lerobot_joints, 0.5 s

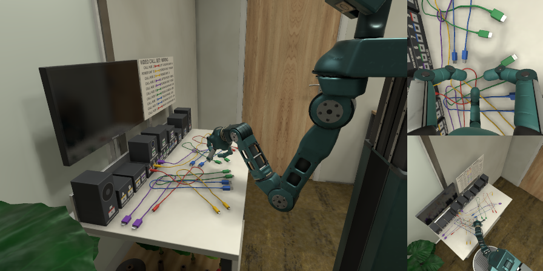R joints 21 11 135 -22 -78 -167, 465 -222 90, 37 -36 -86, -62 60 -52, 35, tips 0 -26 137, 22 13 136, -22 13 137. Torso joints 547. Base. Camera 274 690 535, 23 -91 -35, -97 -24 -1
{"j1.pos": 21.0, "j2.pos": 10.9, "j3.pos": 135.4, "j4.pos": -22.1, "j5.pos": -77.8, "j6.pos": -167.1, "grip.pos": 24, "thumb_x.pos": 0.0, "thumb_y.pos": -25.7, "thumb_z.pos": 136.6, "index_x.pos": 22.5, "index_y.pos": 13.0, "index_z.pos": 136.3, "middle_x.pos": -22.0, "middle_y.pos": 12.7, "middle_z.pos": 136.5, "t1.pos": 546.5, "forward.pos": 0.0, "left.pos": 0.0, "turn_left.pos": 0.0}

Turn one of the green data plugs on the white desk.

{"j1.pos": 31.5, "j2.pos": 11.3, "j3.pos": 122.4, "j4.pos": -22.7, "j5.pos": -65.5, "j6.pos": -162.6, "grip.pos": 23, "thumb_x.pos": 0.0, "thumb_y.pos": -26.1, "thumb_z.pos": 136.5, "index_x.pos": 22.6, "index_y.pos": 12.9, "index_z.pos": 136.2, "middle_x.pos": -21.9, "middle_y.pos": 12.5, "middle_z.pos": 136.4, "t1.pos": 546.5, "forward.pos": 0.0, "left.pos": 0.0, "turn_left.pos": 0.0}
